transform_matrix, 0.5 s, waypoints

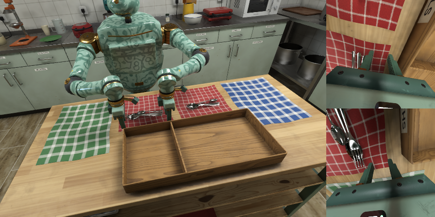R 571 -113 36, -1 1 -100, 100 -3 -1, 41. L 579 110 35, -1 0 -100, 100 -3 -1, 40. Base. Camera 1206 -14 606, -76 12 -63, 21 98 -6
right matrix: 0.026 1.000 -0.008 0.571 1.000 -0.026 0.008 -0.113 0.008 -0.008 -1.000 0.036; gripper: 0.041
left matrix: 0.034 0.999 -0.006 0.579 0.999 -0.035 -0.003 0.110 -0.004 -0.006 -1.000 0.035; gripper: 0.040
base: 0.000 0.000 0.000

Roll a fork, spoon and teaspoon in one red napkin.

right matrix: 0.026 1.000 -0.001 0.568 1.000 -0.026 0.012 -0.117 0.012 -0.001 -1.000 0.013
left matrix: 0.034 0.999 -0.006 0.577 0.999 -0.034 -0.004 0.113 -0.005 -0.006 -1.000 0.013
